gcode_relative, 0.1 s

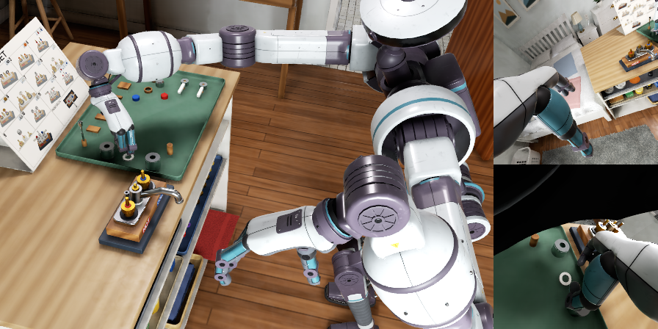R 877 38 893, 0 0 -100, -59 80 -1, 25, tips 24 27 133, 25 90 135, 8 54 93. L 451 679 1228, 1 0 -100, -100 0 -1, 119, tips 21 14 152, 30 -130 154, 6 -130 154. Camera 505 1171 1927, 0 -73 -68, -100 -6 6

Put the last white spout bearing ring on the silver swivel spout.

T1 G91 G1 X-1.0 Y-0.1 Z-2.4 A0.0 B0.0 C0.0 S24.3
